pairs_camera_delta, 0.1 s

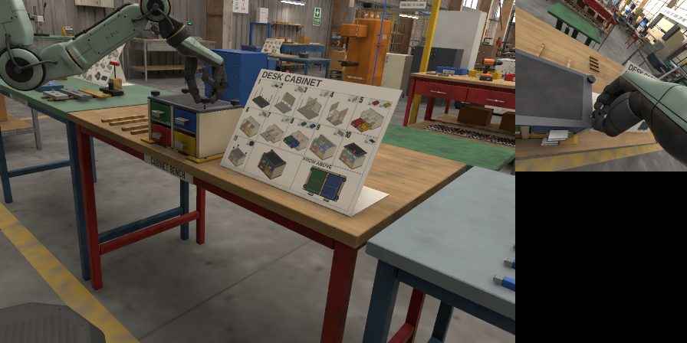R -145 -208 1091, -2 93 36, 93 -12 36, 19, tips 19 35 149, 31 73 150, 8 73 150, -13 51 67. Base. Camera 1233, 6 -94 -34

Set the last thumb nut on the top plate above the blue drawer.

position x=-2 y=+0 z=+6 rotation rx=+0.1 ry=+0.0 rz=+0.0 grip=-15 thumb thumb_x=+1 thumb_y=+16 thumb_z=-5 index index_x=-1 index_y=-8 index_z=-3 middle middle_x=+0 middle_y=-7 middle_z=-3 ring ring_x=+0 ring_y=-1 ring_z=+1 | base forward=+0 left=+0 turn_left=+0.0
